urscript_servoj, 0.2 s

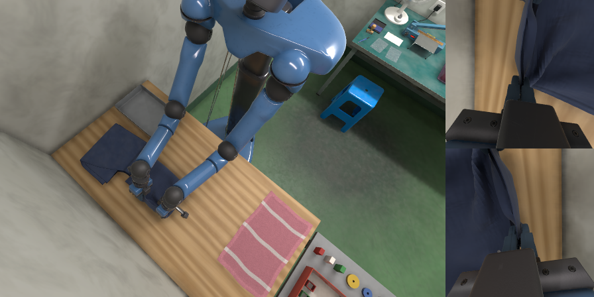R joints -18 47 52 -1 -74 -73, 748 -6 75, 39 10 -91, 92 0 40, 10. L joints -6 39 67 4 -81 -85, 737 129 74, 40 -11 -91, -92 0 -40, 6. Torso joints 627. Base. Camera 672 341 1178, -32 -18 -93, -64 77 8
servoj([-0.3115, 0.8133, 0.9078, -0.0221, -1.3000, -1.2772]) # right
rq_move(228) # right
servoj([-0.1099, 0.6727, 1.1633, 0.0645, -1.4139, -1.4804]) # left
rq_move(238) # left
set_torso([0.627])
set_base([0.000, 0.000, 0.0000])

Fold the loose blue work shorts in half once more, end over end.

servoj([-0.3062, 0.8651, 0.7587, -0.0312, -1.1698, -1.2802]) # right
rq_move(239) # right
servoj([-0.1090, 0.7050, 1.0575, 0.0592, -1.3060, -1.4803]) # left
rq_move(244) # left
set_base([0.000, 0.000, -0.0002])
